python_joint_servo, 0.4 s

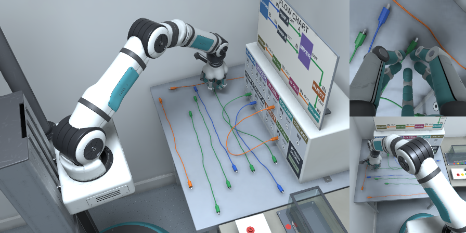R joints -31 59 71 15 43 45, 633 393 52, 3 22 -97, 91 -42 -7, 24, tips 0 -20 147, 19 -6 146, 12 16 147, -12 16 147, -19 -6 147. Torso joints 714. Camera 163 -771 1170, 16 68 -72, 94 -33 -10
arm.servo_j([-0.537, 1.030, 1.243, 0.266, 0.745, 0.792])
arm.gripper.move(0.024)
arm.move_thumb(0.000, -0.020, 0.147)
arm.move_index(0.019, -0.006, 0.146)
arm.move_middle(0.012, 0.016, 0.147)
arm.move_ring(-0.012, 0.016, 0.147)
arm.move_little(-0.019, -0.006, 0.147)
torso.move(0.714)

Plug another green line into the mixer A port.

arm.servo_j([-0.557, 1.113, 1.156, 0.257, 0.746, 0.794])
arm.gripper.move(0.023)
arm.move_middle(0.012, 0.016, 0.146)
arm.move_ring(-0.011, 0.016, 0.146)
